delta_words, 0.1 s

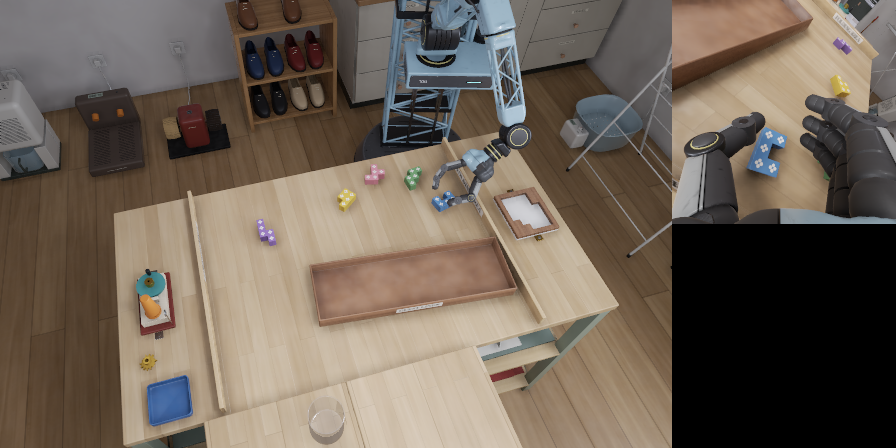R 362 1309 1037, -73 57 -38, -65 -40 65, 50, tips 0 -38 176, 30 36 178, 0 36 178, -30 36 178. Base. Camera 2241, 0 82 57, 100 0 0

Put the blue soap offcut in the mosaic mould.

R left 3 down 11 away 2 open 1t500500500i500500500m500500500r500500500 B500500500
